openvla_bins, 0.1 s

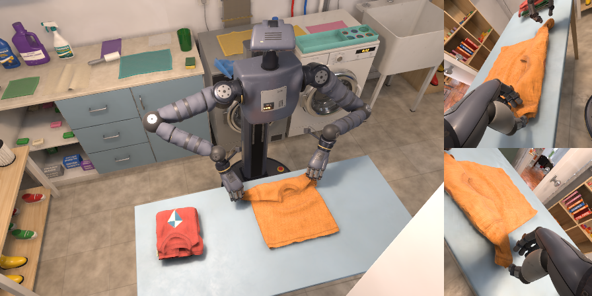R 66 207 1397, 6 66 75, 59 58 -55, 26, tips 15 26 124, 21 68 125, 4 67 125, -13 68 122, -28 70 109. L 427 119 1444, 6 66 75, 55 -65 53, 25, tips 15 -27 124, 21 -67 125, 4 -68 125, -13 -68 122, -28 -70 109. Base. Camera 1237, -6 -66 -75

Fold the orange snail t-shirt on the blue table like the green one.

129 126 122 128 129 129 70 128 128 128 128 128 128 128 128 128 128 128 128 128 128 128 128 126 122 128 125 125 68 128 128 128 128 128 128 128 128 128 128 128 128 128 128 128 128 128 128
